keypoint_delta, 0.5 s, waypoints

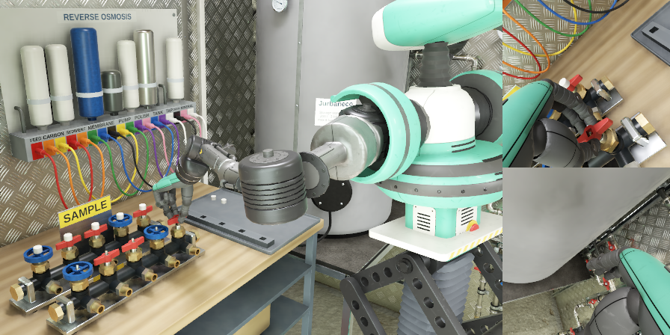R 553 196 1394, 0 100 -1, -13 1 99, 96, tips 15 -12 123, 21 106 124, 4 106 125, -13 107 122, -28 104 102. L -174 477 1029, -3 100 1, 75 4 -66, 11, tips 15 -34 124, 24 -61 125, 7 -59 125, -10 -42 56, -22 -42 51. Base. Camera 597, 0 32 95, 100 -1 0

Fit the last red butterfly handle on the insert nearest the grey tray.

R500500500 L500509500492499508509499493t500491497i499505498m500504498r500501500l501500500 B500500500
